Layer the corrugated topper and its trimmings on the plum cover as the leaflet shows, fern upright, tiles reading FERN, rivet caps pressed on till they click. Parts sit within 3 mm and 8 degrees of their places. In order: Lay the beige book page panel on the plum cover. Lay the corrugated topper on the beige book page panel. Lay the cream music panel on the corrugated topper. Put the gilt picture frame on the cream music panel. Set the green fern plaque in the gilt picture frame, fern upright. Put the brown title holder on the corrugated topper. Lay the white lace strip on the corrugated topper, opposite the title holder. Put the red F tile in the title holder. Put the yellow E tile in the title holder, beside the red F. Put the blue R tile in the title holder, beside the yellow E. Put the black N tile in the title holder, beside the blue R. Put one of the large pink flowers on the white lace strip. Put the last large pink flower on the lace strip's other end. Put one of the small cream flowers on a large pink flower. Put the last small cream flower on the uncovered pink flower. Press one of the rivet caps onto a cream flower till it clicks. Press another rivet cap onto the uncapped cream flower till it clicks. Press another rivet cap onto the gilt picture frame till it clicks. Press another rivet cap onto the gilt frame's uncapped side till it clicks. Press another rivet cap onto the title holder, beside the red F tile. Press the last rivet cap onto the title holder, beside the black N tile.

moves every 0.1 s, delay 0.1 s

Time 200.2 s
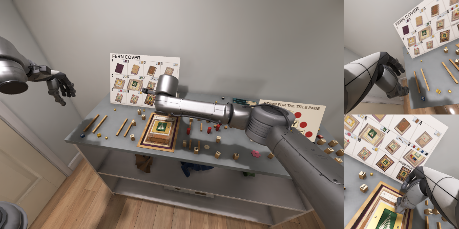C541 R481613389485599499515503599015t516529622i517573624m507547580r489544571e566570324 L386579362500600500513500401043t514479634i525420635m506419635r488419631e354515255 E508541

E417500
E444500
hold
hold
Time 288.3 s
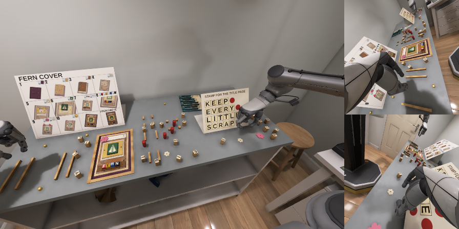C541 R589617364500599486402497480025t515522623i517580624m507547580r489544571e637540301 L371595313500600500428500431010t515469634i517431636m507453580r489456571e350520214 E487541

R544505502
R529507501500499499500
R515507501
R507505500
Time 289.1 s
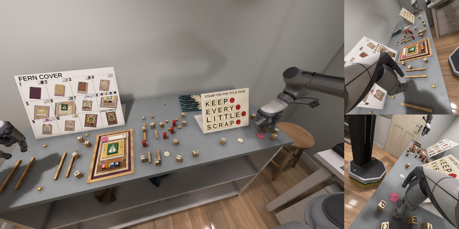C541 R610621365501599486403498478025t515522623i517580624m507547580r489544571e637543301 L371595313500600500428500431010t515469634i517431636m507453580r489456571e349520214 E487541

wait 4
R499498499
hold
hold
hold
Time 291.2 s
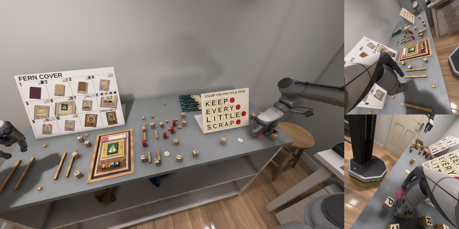C541 R609632363501599486402498478022t515523622i517577624m507547580r489544571e637546302 L371595313500600500428500431010t515469634i517431636m507453580r489456571e350520214 E487541

Rt501504500i500495500
Rt501504500i500495500
Rt500500501i500499499
Rt500503499i500496498m500500498r500500499
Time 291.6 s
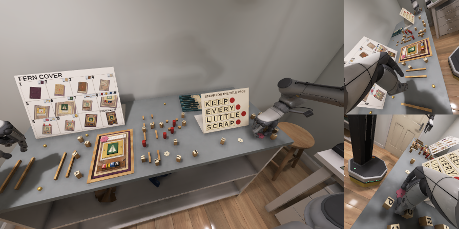C541 R609632363501599486402498478016t516527622i518572624m507547580r489544571e637546302 L371595313500600500428500431010t515469634i517431636m507453580r489456571e350520214 E487541

Rt500505499i501495498m500500496r500500497
Rt500505499
Rt500505499m500500497r500500497
R500498499t500505499m500500497r500500497
R500496499t500505499m500500497r500500497
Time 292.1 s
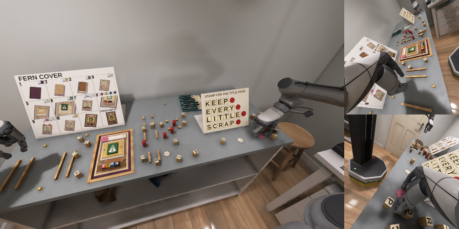C541 R609632363501599486402498478016t516527622i518572623m507547576r489544568e637546302 L371595313500600500428500431010t515469634i517431636m507453580r489456571e350519214 E487541

R500493499t500504499i500496499m500500497r500500497
R500490499t500503499i500497499m500501497r500501498
R500488499m500501499
R500488499r500501500
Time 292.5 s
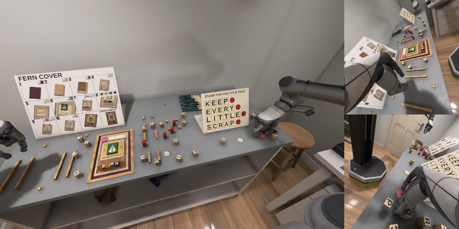C541 R609630363501599486402498478016t516527622i518572624m507547572r489544564e637545301 L371595313500600500428500431010t515469634i517431636m507453580r489456571e349519214 E487541

R500492499m500500501r500500501
hold
hold
hold
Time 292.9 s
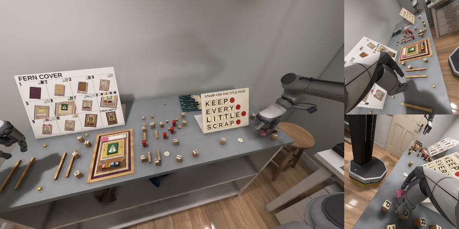C541 R610627363501599486402498478016t516527622i518572624m507548572r489545565e638544300 L371595313500600500428500431010t515469634i517431636m507453580r489456571e350519214 E487541

R497487499
R492475499
R474473499
R455480498500501500500
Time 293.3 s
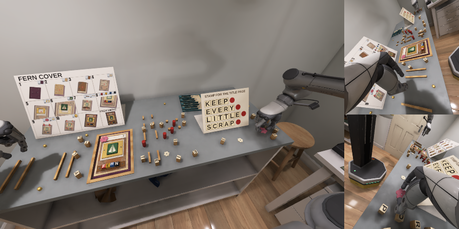C541 R607620363501599486402498478016t516527622i518572624m507548573r489545565e638542299 L371595313500600500428500431010t515469634i517431636m507453580r489456571e349519214 E487541

R442488498500503500500
R437495499500504500500e494499510
R435499498500505501500
R434499498500506501500t500504500i501496499
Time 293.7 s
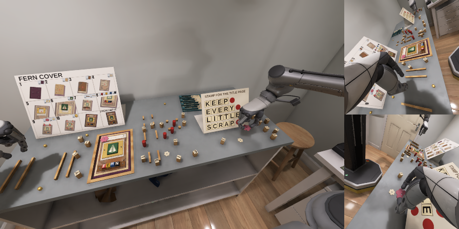C541 R583617363502599486402499482016t516527622i518572624m507548573r489545565e637540301 L371595313500600500428500431010t515469634i517431636m507453580r489456571e350520214 E487541

R434499498500506501500t500504499
R434499498500506501500t500505499i501495498m500500499r500501499
R434500498501507501500t500505498i501494498m500500498r500501498e484508523
R434500498501507501500t500505499e482507524
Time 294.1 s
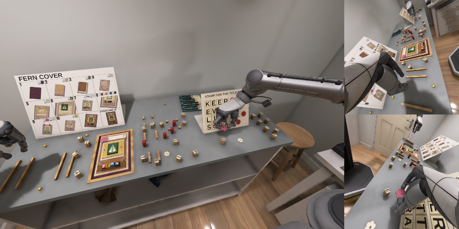C541 R556617362500599485400499490016t516527622i518572624m507548572r489545564e633543308 L371595313500600500428500431010t515469634i517431636m507453580r489456571e350519214 E487541

R434499498501507502500t500505499e478510528
R434499498500508501500t500506499m500500499r500500499e474510530
R435500498500508501500e471509530
R435500498501507501500
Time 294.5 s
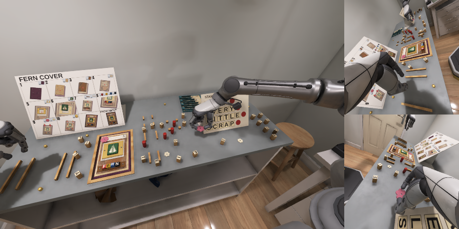C541 R525617361498599484400499502016t516527622i518572624m507548570r489546562e621547323 L371595313500600500428500431010t515469634i517431636m507453580r489456571e350519214 E487541

R434499498501507501500
R434499498501507501500
R435499498501507501500
R435499498501507501500
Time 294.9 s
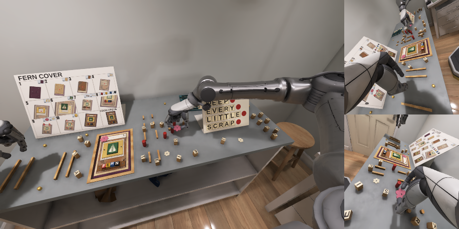C541 R501616360497599484401499511016t516527622i518572624m507548570r489546562e609550332 L371594313500600500428500431010t515469634i517431636m507453580r489456571e350519214 E487541

R435499498501507501500e451512525
R435500498501507501500e447511523
R435500498501506502500e444512520
R435501498501505501500
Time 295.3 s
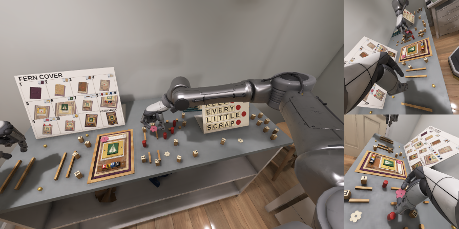C541 R474617360496599484402499520016t516527622i518572624m507548570r489546562e589554342 L371595313500600500428500431010t515469634i517431636m507453580r489456571e350519214 E487541

R435500499501505501500
R437501499501504501500
R448507499
R462514498
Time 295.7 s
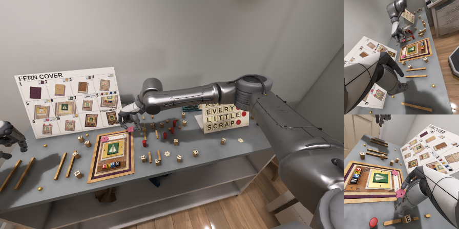C541 R447617359495599484403499525016t516527622i518572624m507548570r489546562e565559348 L372595313500600500428500431010t515469634i517431636m507453580r489456571e350519214 E487541

R479517499502501501500
R493515499
R500510500
R501505500t500504499i500496499
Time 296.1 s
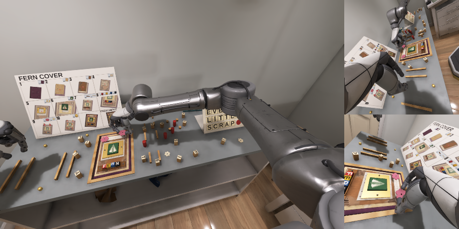C541 R440624359494599486403498526016t516527622i518572624m507548570r489546562e554564347 L372595313500600500428500431010t515469634i517431636m507453580r489456571e350519214 E487541

Rt500504499i500497499m500500502r500500501
Rt500504499r500499502
Rt500504499m500500502
Rt500504499m500500502r500500502
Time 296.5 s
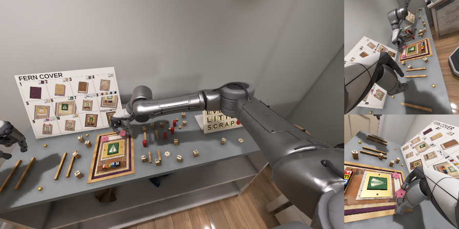C541 R439625359494599486403498526016t516527622i518572624m507548572r489545563e554565347 L372595313500600500428500431010t515469634i517431636m507453580r489456571e350519214 E487541

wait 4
R502499499
hold
hold
hold
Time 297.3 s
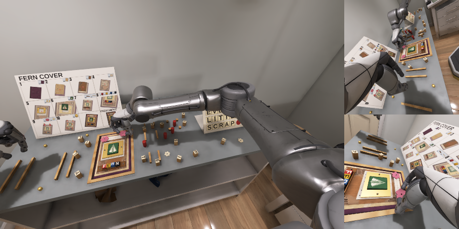C541 R440625359494599486403498526016t516527622i518572624m507548573r489545565e555566347 L372595313500600500428500431010t515469634i517431636m507453580r489456571e350519214 E487541

R502501500499501500500e500498500
R502503500
R502503500499501501500
R501502499
R501502499
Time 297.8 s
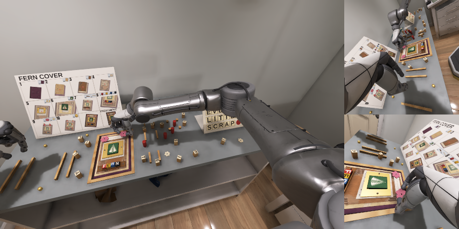C541 R440626359493599485404498527016t516527622i518572624m507548573r489545565e555566347 L372595313500600500428500431010t515469634i517431636m507453580r489456571e350519214 E487541

R501502499
R501503499
R501504499
R502505499
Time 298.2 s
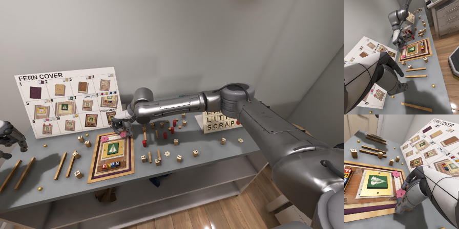C541 R440627359493599484404497527016t516528622i518573624m507548573r489545565e555567347 L372595313500600500428500431010t515469634i517431636m507453580r489456571e350519214 E487541

R502505499t499503499
hold
hold
hold
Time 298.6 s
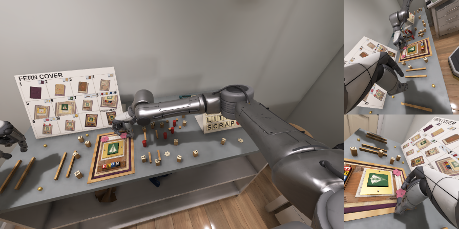C541 R440629359493599485404497527016t516528622i518573624m507548573r489545565e555568347 L372595313500600500428500431010t515469634i517431636m507453580r489456571e350519214 E487541

Rt499502500i500498500
Rt500500501i500499500
Rt500499500i500501500
hold
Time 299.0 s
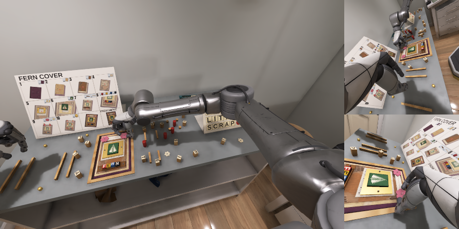C541 R440629359493599485404497527016t516528623i517573624m507548573r489545565e555568347 L372595313500600500428500431010t515469634i517431636m507453580r489456571e350519214 E487541

Rt500498500i500502500
Rt499496500i499505500m500500503r500499502
Rm500500505r500499504
Rt500498500i500502499m500500505r500499505
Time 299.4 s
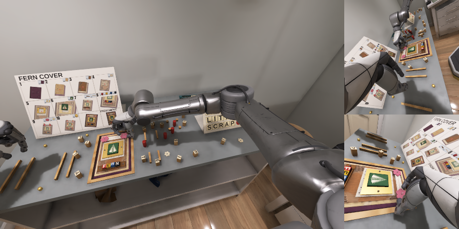C541 R440629359493599485404497527021t515525622i517577624m507547575r490544566e555568347 L372595313500600500428500431010t515469634i517431636m507453580r489456571e350519214 E487541

hold
Rm500500502
R501498499r500500501
R501495499
R501492500
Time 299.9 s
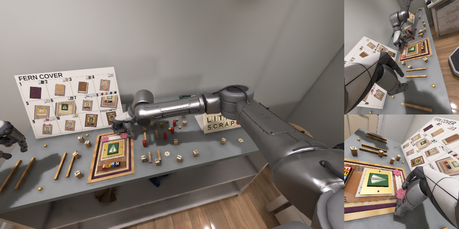C541 R440629359493599484404497527022t515524622i517577623m507547580r490544571e555568347 L372595313500600500428500431010t515469634i517431636m507453580r489456571e350519214 E487541

R501489500
R503483499
R506476499
R519475499t500501500
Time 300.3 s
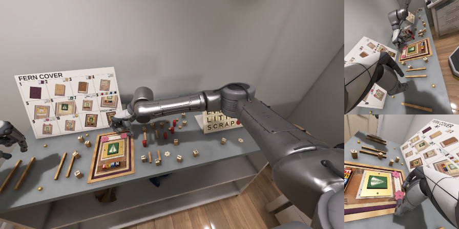C541 R440625359493599485404498527022t515524622i517577623m507547580r490544571e555565347 L372595313500600500428500431010t515469634i517431636m507453580r489456571e350519214 E487541

R539481498t500504499i500497499m500500499r500500499
R556489498t500501500i500499500m500500501r500500501e550488496
R564495498t500501500i500499500m500499500r500499500e555488492
R565498498500500499500t500504500i500496500m500500498r500500498
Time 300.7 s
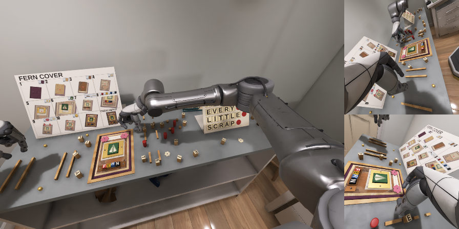C541 R454617359493599485404497528019t516526622i517576623m507547580r490544571e570560347 L372595313500600500428500431010t515469634i517431636m507453580r489456571e350519214 E487541

R566500498t500501500i500500501m500499500r499500500
R566500498i500500501m500500501r500500501
R566500498t500498500
R566500498
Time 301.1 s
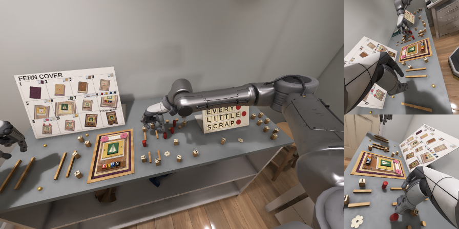C541 R481616359493599486404497528017t516527622i517575624m507546580r489543571e594556340 L371595313500600500428500431010t515469634i517431636m507453580r489456571e350519214 E487541

R566501498500501499500e548481470
R566500498
R567500498
R567500498
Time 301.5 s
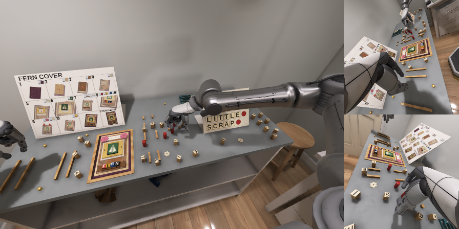C541 R508616359493599487404497529018t516526622i517575624m507547580r489543571e615549327 L371595313500600500428500431010t515469634i517431636m507453580r489456571e350519214 E487541

R566500499
R566500499
R566500498
R567500498500501499500
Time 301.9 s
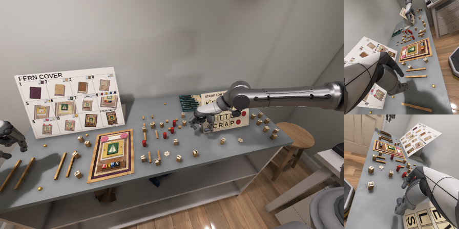C541 R538617358493599487404497529018t516526622i517575624m507547580r489543571e633539307 L371595313500600500428500431010t515469634i517431636m507453580r489456571e350519214 E487541

R567500498
R566500499
R565500499
R558504499
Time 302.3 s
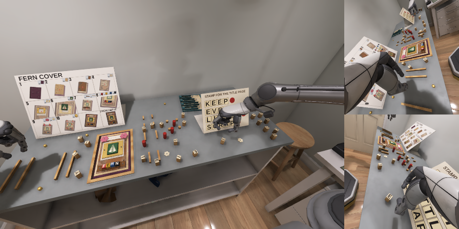C541 R562617358493599488405497530018t516526622i517575624m507547580r489543571e639534296 L371595313500600500428500431010t515469634i517431636m507453580r489456571e350520214 E487541

R547511499e503495491
R532516499
R516516499
R505513499
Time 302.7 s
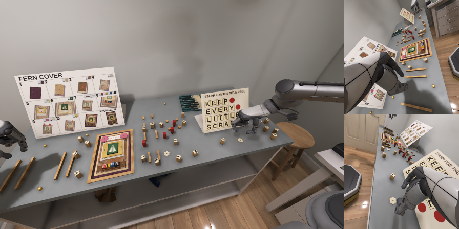C541 R581620358493599487405497530018t516526622i517575624m507547580r490543571e641531290 L371595313500600500428500431010t515469634i517431636m507453580r489456571e349520214 E487541

R501506499
hold
hold
hold
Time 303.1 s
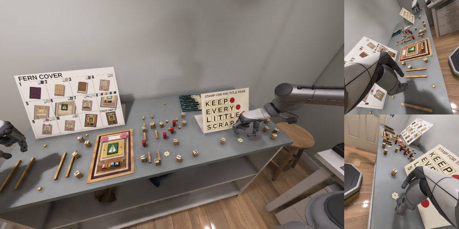C541 R583624358494599487405498530018t516526622i517575624m507547580r489543571e641533291 L371595313500600500428500431010t515469634i517431636m507453580r489456571e350520214 E487541

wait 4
R500500499
R499500499
hold
R499499499
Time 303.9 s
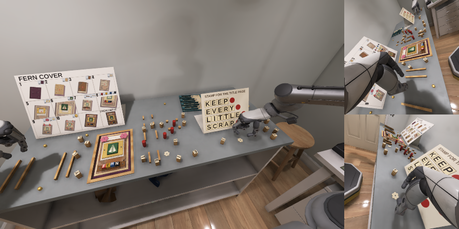C541 R583624358494599487405498530018t516526622i517575624m507547580r489543571e641533291 L371595313500600500428500431010t515469634i517431636m507453580r489456571e350520214 E487541

hold
hold
R499509495
R497518491501500500500
R497518492
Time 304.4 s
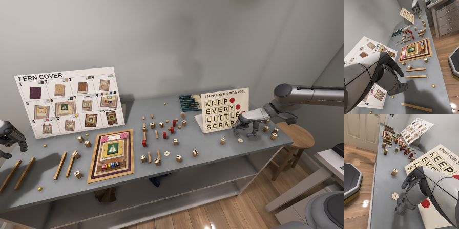C541 R582626358494599487405498530018t516526622i517575624m507547580r489543571e641533291 L371595313500600500428500431010t515469634i517431636m507453580r489456571e350520214 E487541

R499512496
R500507498
R500504499
hold
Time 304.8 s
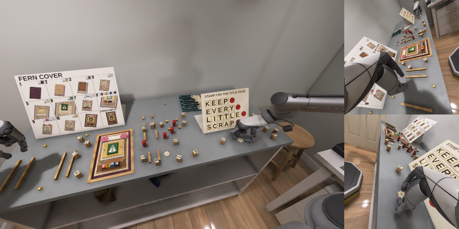C541 R581632356494599488404498530018t516526622i517575624m507547580r489543571e641535292 L371595313500600500428500431010t515469634i517431636m507453580r489456571e350520214 E487541

hold
Rt500501501i500498500
Rt501505500i501495500
hold
Rt501505500i501495500
